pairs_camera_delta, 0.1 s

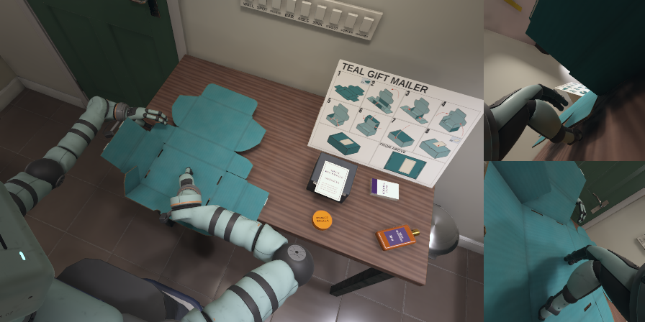R -160 87 949, 8 32 94, -24 -91 33, 81, tips 12 -11 103, 18 88 105, 3 90 106. L -282 -124 1040, 75 40 54, -66 31 69, 48, tips 12 -9 105, 18 -70 105, 4 -69 105. Base. Camera 1686, 2 -49 -87

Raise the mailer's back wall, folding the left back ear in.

R: position x=+1 y=+3 z=+6 rotation rx=-3.8 ry=-1.6 rz=+0.8 grip=-8 thumb thumb_x=+4 thumb_y=+3 thumb_z=+1 index index_x=+0 index_y=+1 index_z=+0 middle middle_x=+1 middle_y=-1 middle_z=+0 | L: position x=+5 y=+2 z=+0 rotation rx=+1.0 ry=-4.3 rz=+5.2 grip=-7 thumb thumb_x=+1 thumb_y=-3 thumb_z=+0 index index_x=+0 index_y=+2 index_z=+0 middle middle_x=+0 middle_y=+2 middle_z=+0 | base forward=+0 left=+0 turn_left=+0.0
